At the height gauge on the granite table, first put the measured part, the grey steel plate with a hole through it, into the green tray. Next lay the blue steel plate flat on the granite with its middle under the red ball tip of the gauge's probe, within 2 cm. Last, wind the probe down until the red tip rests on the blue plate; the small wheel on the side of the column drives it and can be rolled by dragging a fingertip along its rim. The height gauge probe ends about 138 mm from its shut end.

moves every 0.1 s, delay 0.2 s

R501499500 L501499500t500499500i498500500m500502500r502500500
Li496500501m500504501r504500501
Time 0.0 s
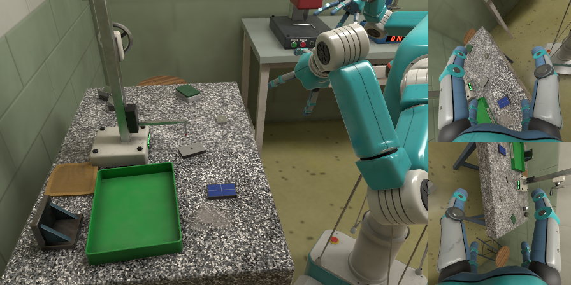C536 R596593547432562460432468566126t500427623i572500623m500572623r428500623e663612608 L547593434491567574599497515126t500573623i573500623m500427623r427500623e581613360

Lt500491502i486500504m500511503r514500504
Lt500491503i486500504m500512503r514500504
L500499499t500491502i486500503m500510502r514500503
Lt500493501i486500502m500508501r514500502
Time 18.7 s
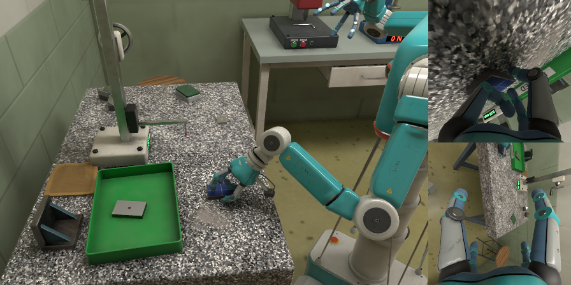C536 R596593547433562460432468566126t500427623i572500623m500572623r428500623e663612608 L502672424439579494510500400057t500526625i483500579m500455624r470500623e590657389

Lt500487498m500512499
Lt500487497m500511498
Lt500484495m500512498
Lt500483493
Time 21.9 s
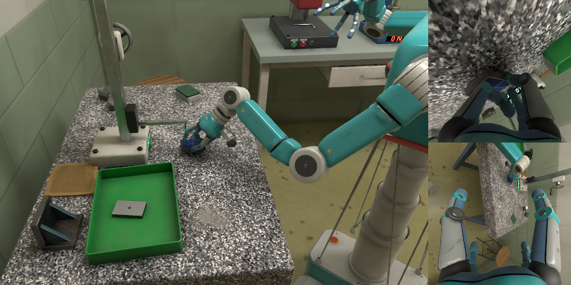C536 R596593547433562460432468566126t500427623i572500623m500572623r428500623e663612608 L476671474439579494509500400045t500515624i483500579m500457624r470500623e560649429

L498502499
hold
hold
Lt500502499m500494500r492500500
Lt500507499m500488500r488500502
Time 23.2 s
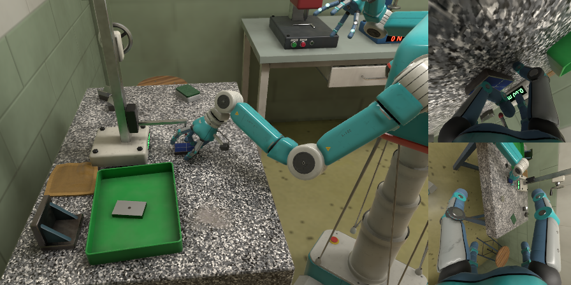C536 R596593547433562460432468566126t500427623i572500623m500572623r428500623e663612608 L474672474438578495509500400082t500544627i483500579m500449624r444500625e559648430

Lt500514497r488500497
Lt500510496r488500496
L501497499t500509495r486500495
L508493500t500500498r487500494
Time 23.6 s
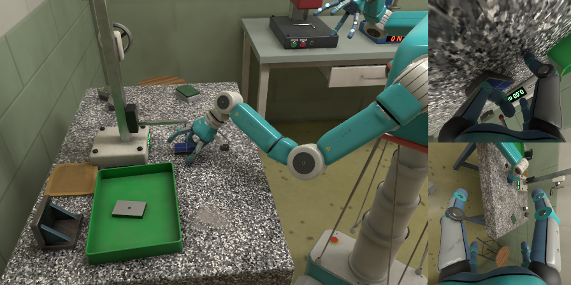C536 R596593547433562460432468566126t500427623i572500623m500572623r428500623e663612608 L474672474439579495509500400101t500564623i483500579m500449623r428500621e559648430

L516488500t500495500r487500493
L523478501500501502500t500492502m500499500r488500493
L528467501499502503500
L529460502499502504500r494500496
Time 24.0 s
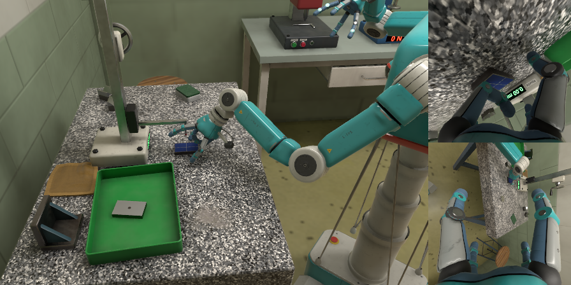C536 R596593547433562460432468566126t500427623i572500623m500572623r428500623e663612608 L480667474438578495508500400098t500561622i483500579m500449623r414500614e561650428

L527456503500503506500r495500497
L518455509501504509500r496500497e497498503
L506457516501505512500r496500498e494494508
L491466523502507514500r496500497
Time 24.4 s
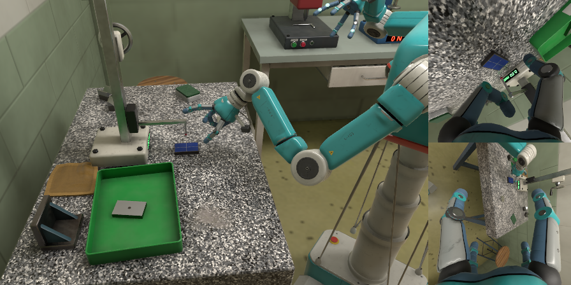C536 R596593547433562460432468566126t500427623i572500623m500572623r428500623e663612608 L491649477430571498504501400096t500558623i483500579m500449623r408500610e561650427

L477475527503508515500r496500497
L470482528504507515500r497500497
L469484528504507515500
L469484529503508516500
